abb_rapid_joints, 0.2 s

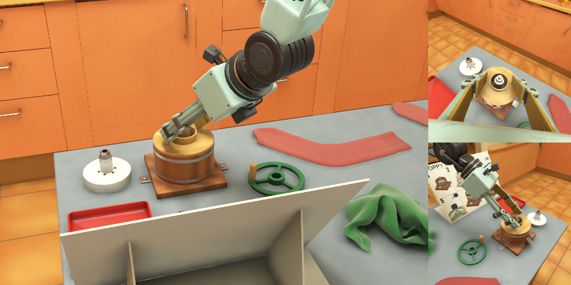R joints -27 44 117 0 -26 0, 845 416 129, 62 32 -71, 45 -89 0, 76. Torso joints 156. Camera -110 643 706, 81 -25 -53, -29 -96 1
MoveAbsJ [-27.1,43.9,117.1,0.2,-25.6,0.1], vmax, fine, tool0;
g_MoveTo 75.8;
Set_torso [155.8];

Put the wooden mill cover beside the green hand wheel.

MoveAbsJ [-27.1,44.0,117.1,0.2,-25.7,0.1], vmax, fine, tool0;
g_MoveTo 44.8;
